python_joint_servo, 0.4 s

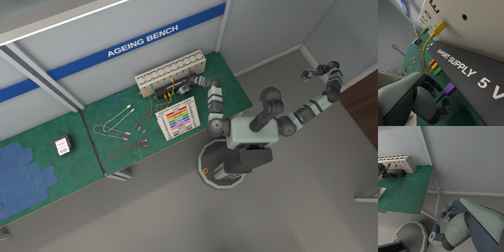R joints 141 49 -14 64 -33 -80 5, 446 -433 1146, -53 60 -60, 82 18 -54, 10, tips 14 23 91, 14 55 91, 6 37 62, -8 34 56. L joints 90 -5 -24 65 14 -38 113, 518 407 837, 11 5 -99, 43 -90 0, 10, tips 14 -24 91, 14 -56 92, 5 -37 61, -9 -34 55. Torso joints 827. Base. Camera -307 412 2523, 30 -3 -95, -3 -100 2
right.servo_j([2.460, 0.851, -0.245, 1.120, -0.578, -1.400, 0.087])
right.gripper.move(0.010)
right.move_thumb(0.014, 0.023, 0.091)
right.move_index(0.014, 0.055, 0.091)
right.move_middle(0.006, 0.037, 0.062)
right.move_ring(-0.008, 0.034, 0.056)
left.servo_j([1.575, -0.081, -0.420, 1.127, 0.242, -0.655, 1.964])
left.gripper.move(0.010)
left.move_thumb(0.014, -0.024, 0.091)
left.move_index(0.014, -0.056, 0.092)
left.move_middle(0.005, -0.037, 0.061)
left.move_ring(-0.009, -0.034, 0.055)
torso.move(0.827)
base.move(0.000, 0.000, 0.000)

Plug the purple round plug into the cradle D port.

right.servo_j([2.462, 0.852, -0.247, 1.121, -0.579, -1.400, 0.087])
right.move_thumb(0.014, 0.022, 0.091)
right.move_middle(0.006, 0.036, 0.062)
left.servo_j([1.670, -0.105, -0.409, 1.280, 0.233, -0.563, 1.946])
left.move_thumb(0.014, -0.023, 0.090)
left.move_index(0.014, -0.056, 0.091)
left.move_middle(0.005, -0.037, 0.062)
